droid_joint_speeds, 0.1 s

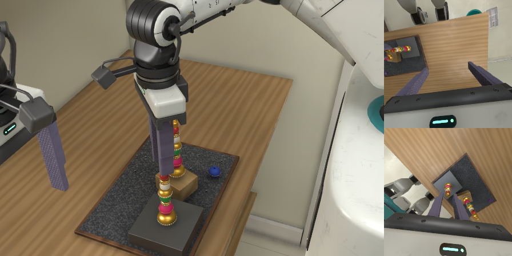R joints 110 29 -96 103 -72 90 30, 416 -89 199, 0 0 -100, 70 -72 0, 30. L joints 117 29 -100 82 -67 97 -127, 497 148 267, 0 0 -100, 0 100 0, 128. Torso joints 333. Base. Camera 147 403 692, 32 -73 -60, -92 -39 -1

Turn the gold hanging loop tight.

[0.00, 0.00, 0.00, 0.00, 0.00, 0.00, 0.00, 0.76, 0.00, 0.00, 0.00, 0.00, 0.00, 0.00, 0.00, 0.00, 0.000, 0.000, 0.000, 0.00]
